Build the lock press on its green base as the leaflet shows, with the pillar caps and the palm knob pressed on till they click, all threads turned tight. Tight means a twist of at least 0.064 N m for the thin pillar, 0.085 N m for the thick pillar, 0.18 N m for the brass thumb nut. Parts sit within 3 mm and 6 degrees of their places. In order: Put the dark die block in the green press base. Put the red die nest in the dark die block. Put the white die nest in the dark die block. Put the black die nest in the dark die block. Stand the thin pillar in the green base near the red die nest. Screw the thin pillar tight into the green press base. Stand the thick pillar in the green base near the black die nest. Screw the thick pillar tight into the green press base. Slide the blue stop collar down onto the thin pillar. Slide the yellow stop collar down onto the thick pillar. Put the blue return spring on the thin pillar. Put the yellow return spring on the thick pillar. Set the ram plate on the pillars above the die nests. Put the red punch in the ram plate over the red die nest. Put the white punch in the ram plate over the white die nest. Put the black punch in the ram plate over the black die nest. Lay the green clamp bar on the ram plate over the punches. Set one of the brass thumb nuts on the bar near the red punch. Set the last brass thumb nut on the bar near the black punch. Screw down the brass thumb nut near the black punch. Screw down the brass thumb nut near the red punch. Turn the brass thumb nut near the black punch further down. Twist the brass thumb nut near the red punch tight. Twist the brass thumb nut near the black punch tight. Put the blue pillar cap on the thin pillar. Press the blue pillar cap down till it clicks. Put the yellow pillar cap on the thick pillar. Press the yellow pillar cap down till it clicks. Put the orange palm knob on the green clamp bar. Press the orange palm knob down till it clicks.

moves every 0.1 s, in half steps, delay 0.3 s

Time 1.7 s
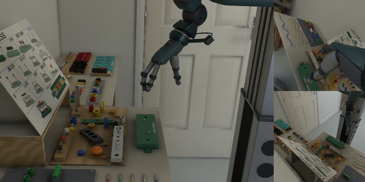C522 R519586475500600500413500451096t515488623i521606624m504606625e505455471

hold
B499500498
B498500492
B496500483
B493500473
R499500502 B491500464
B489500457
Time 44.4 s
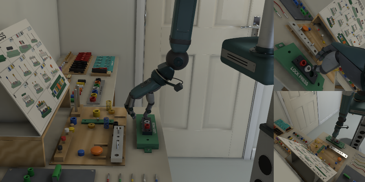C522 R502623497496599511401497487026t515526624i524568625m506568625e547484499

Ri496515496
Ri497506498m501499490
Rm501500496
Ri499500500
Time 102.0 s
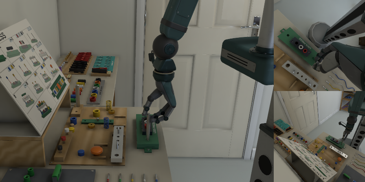C522 R510613475440580498580560503015t515530624i524559626m506560625e556474481

Ri500501500m500493499
R496500501500500500500i500502501m500492499
Rt500506499i499500500m500496497
Rt501512497i499496499m499493496
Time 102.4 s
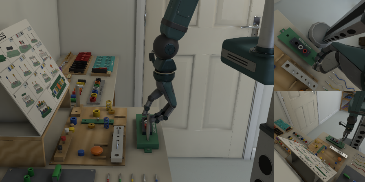C522 R510613475440580498580560503015t515529624i524558625m506558627e556474481

Rt501519494i498491497m499490494
R499498502500504500500i499490497
R501500498500528500500m500493497
R501500496500556500500t502516495i498490496m500496498
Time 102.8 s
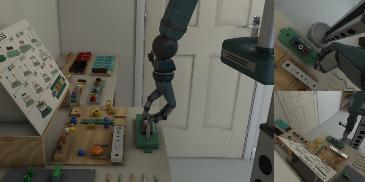C522 R509613475440580498580560503010t515532624i524559625m506554625e556474481

R500500494499584502500
R497500491499604502500
R494500492500612500500
R494500492500614500500
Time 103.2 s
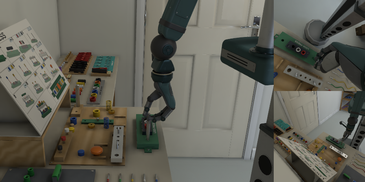C522 R509613475441580510579560488006t514533624i524558625m506551624e555475480

R493500494499614502500
R491500495499614502500
R490500499499614502500i498489496m500498499
R491500502500614500500
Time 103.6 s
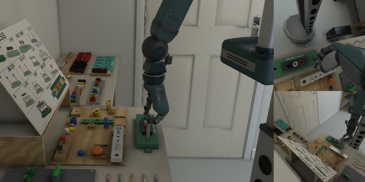C522 R509613474465580549548560436006t515534624i524559625m506551624e554478478

R491500502500614500500
R493500504499616502500
R492500506499616502500i498492497m500495497
R493500508500614500500
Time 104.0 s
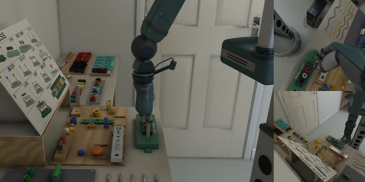C522 R508613475518580558477560424006t514534624i525558625m506551624e551481480

R495500509500614500500
R497500510500614500500
R500500508500614500500
R502500509500614500500
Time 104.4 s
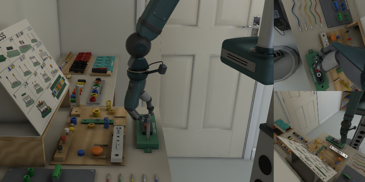C522 R508613475555580525428560466006t514534624i525558625m506551624e549482484

R503500509500614500500
R506500508500614500500
R507500506500614500500
R507500504500614500500
